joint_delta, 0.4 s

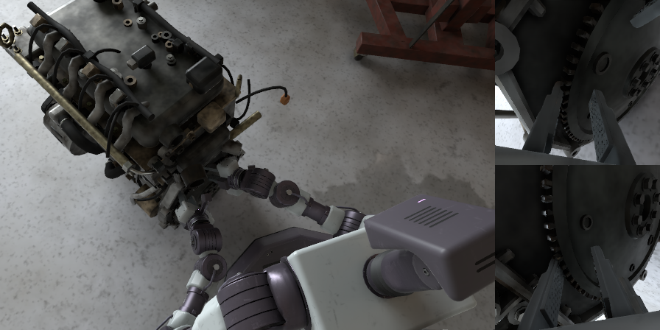R joints 13 -3 -45 90 -4 -48 -62, 507 170 300, 58 54 -61, -64 -16 -75, 34. L joints -11 34 -38 112 36 -41 -29, 460 258 268, 83 9 -56, -37 -65 -66, 32. Torso joints 251. Camera 76 273 1416, 34 -20 -92, -32 -94 8

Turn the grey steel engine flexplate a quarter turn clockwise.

R497503479500544511482510 L493500503498499515518515
